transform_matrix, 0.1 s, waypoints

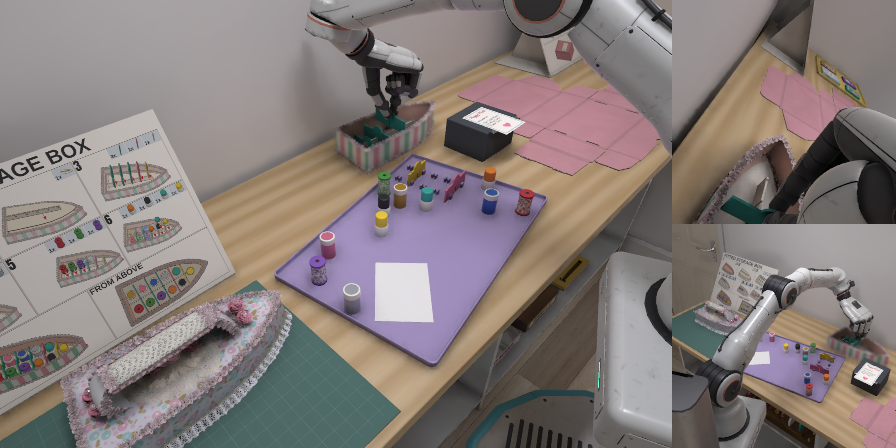R 654 -407 93, -6 -10 -99, -52 -85 12, 0, tips 21 56 176, 23 75 178, 9 64 89, -14 61 80, -31 59 73. Base. Camera 327 534 570, 36 -68 -64, -90 -42 -5
matrix: 0.853 -0.519 -0.059 0.654 -0.523 -0.847 -0.099 -0.407 0.001 0.115 -0.993 0.093; gripper: 0.000; thumb: 0.021 0.056 0.176; index: 0.023 0.075 0.178; middle: 0.009 0.064 0.089; ring: -0.014 0.061 0.080; little: -0.031 0.059 0.073
base: 0.000 0.000 0.000

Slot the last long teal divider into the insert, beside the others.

matrix: 0.853 -0.520 -0.050 0.653 -0.522 -0.848 -0.086 -0.406 0.002 0.100 -0.995 0.064; thumb: 0.023 0.068 0.172; index: 0.025 0.062 0.173; ring: -0.015 0.061 0.080; little: -0.030 0.059 0.073
base: 0.001 0.000 0.000
